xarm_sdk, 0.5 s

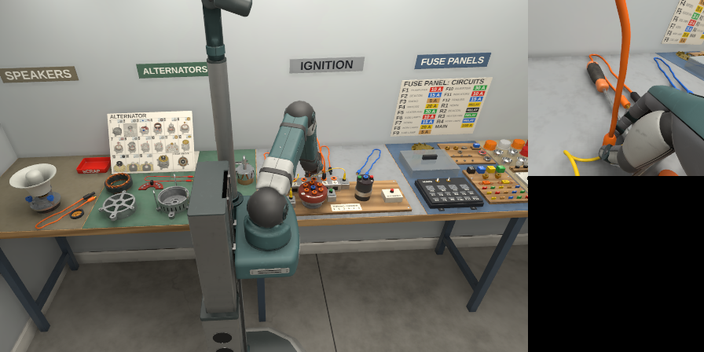R 287 615 891, -27 37 -89, 81 59 0, 2, tips 15 34 124, 16 59 125, 6 43 72. Base. Camera 28 -778 1895, 2 81 -58, 100 -4 -2
arm.set_servo_cartesian([286.7, 615.1, 891.1, 180.0, -26.9, 125.8])
arm.set_gripper_position(14)
arm.move_thumb(15.4, 34.4, 124.0)
arm.move_index(15.6, 58.5, 125.2)
arm.move_middle(6.2, 43.5, 72.0)
base.move(0.0, 0.0, 0.0)

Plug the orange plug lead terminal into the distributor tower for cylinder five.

arm.set_servo_cartesian([286.7, 615.2, 891.2, 180.0, -26.9, 125.8])
arm.set_gripper_position(0)
arm.move_thumb(19.1, 67.0, 108.6)
arm.move_index(22.5, 26.9, 108.8)
arm.move_middle(6.3, 43.7, 65.7)
base.move(-0.2, 0.0, 0.0)
